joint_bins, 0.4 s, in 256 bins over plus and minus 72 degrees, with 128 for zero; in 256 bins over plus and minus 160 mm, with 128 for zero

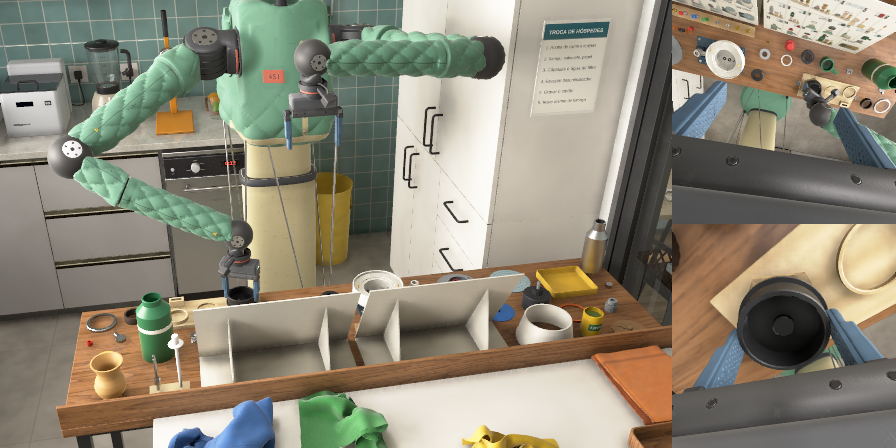R joints 65 51 -114 119 50 -64 106, 499 -216 856, 1 -1 -100, -40 -91 0, 82. L joints 100 27 -85 106 -80 96 -100, 696 -29 1415, 0 0 -100, 0 -100 0, 110. Torso joints 934. Base. Camera 2303 -352 2081, -85 20 -48, 23 97 1

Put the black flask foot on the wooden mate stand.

125 129 132 128 128 126 143 169 128 128 128 128 128 128 128 255 128 128 128 128
